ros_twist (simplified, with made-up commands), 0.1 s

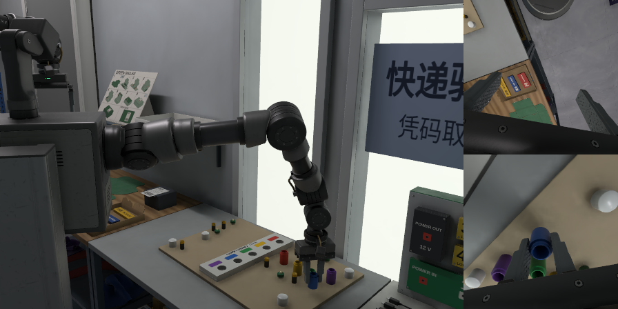R 48 -757 68, 0 0 -100, 0 100 0, 29. L 456 27 540, 0 0 -100, 0 100 0, 110. Base. Camera -973 -304 737, 95 -19 -25, -19 -98 0

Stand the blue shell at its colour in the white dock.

right_twist: {linear: {x: 0.154, y: 0.154, z: 0.039}, angular: {x: 0.00, y: 0.00, z: 0.00}}
right_gripper: {position: 0.025}
left_twist: {linear: {x: 0.000, y: 0.000, z: 0.000}, angular: {x: 0.00, y: 0.00, z: 0.00}}
left_gripper: {position: 0.110}
cmd_vel: {linear: {x: 0.000, y: 0.000}, angular: {z: 0.00}}
